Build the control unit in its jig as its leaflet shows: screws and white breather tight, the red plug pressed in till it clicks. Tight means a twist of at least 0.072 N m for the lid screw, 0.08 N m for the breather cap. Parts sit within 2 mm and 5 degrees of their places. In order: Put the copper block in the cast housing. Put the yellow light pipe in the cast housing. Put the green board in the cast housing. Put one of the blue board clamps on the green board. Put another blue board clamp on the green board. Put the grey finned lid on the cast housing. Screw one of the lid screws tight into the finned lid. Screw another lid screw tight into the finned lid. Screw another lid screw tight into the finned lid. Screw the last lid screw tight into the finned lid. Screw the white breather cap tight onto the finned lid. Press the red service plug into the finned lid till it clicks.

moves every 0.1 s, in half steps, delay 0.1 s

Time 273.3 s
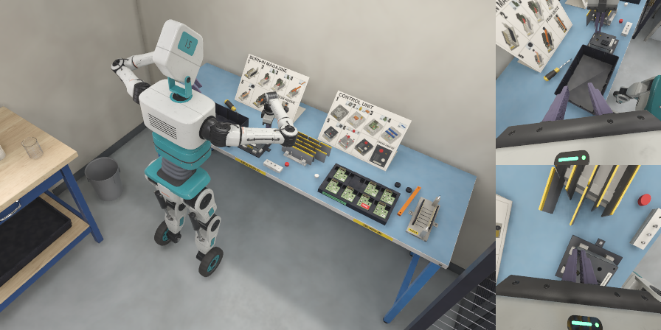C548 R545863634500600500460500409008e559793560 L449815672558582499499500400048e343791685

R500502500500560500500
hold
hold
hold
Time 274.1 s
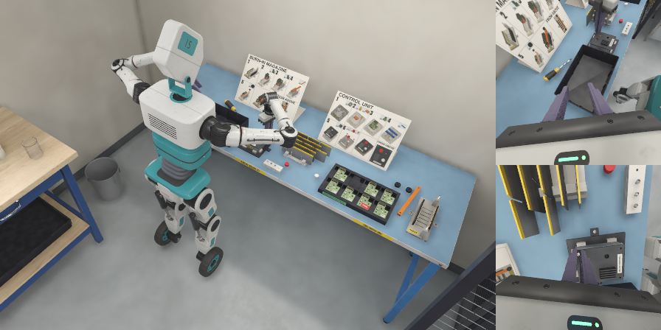C548 R545863634500600500423500436010e559794560 L449815672558582499499500400048e343791685

hold
hold
R500500502500474500500
R500500502500430500500e502488502
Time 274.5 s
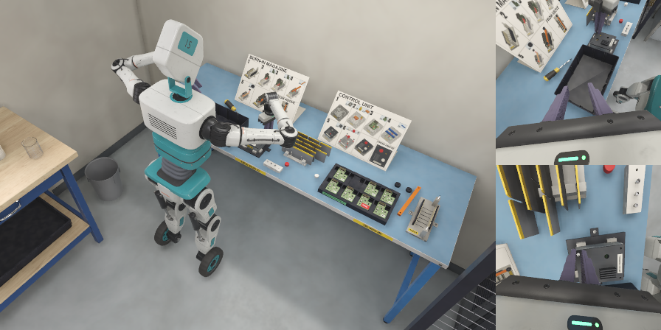C548 R545863634500600500424500435013e559794560 L449815672557582499499500400048e343791685

R500500500500400500500
R502498500500392500500
R500500500500392500500
R500500500500390500500
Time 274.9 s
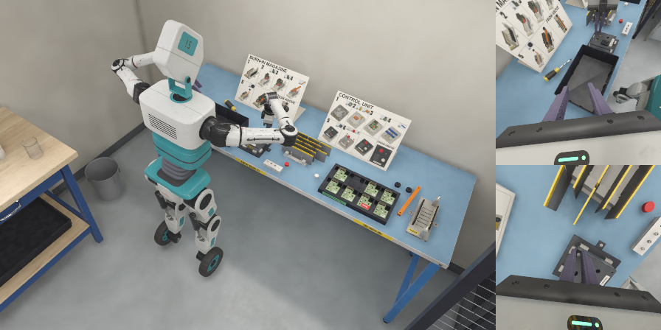C548 R545863634500600500488500401013e560793560 L449815672557582499499500400048e343791685

R500500500500390500500
R500500500500392500500
R500500500500392500500
R500500500500390500500
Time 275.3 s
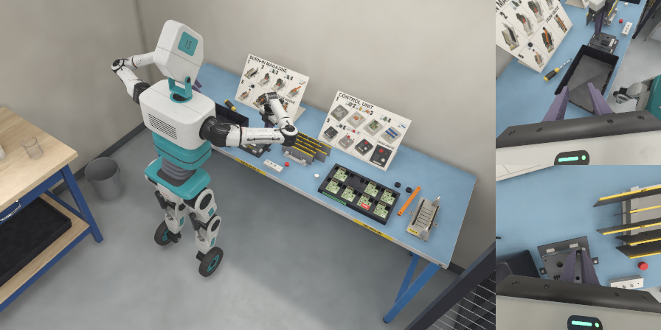C548 R545863634500600500566500425013e560792560 L449815672558582499499500400048e343791685

R500500500500390500500e500492500
R500500500500392500500
R500500500500392500500
R500502500500390500500
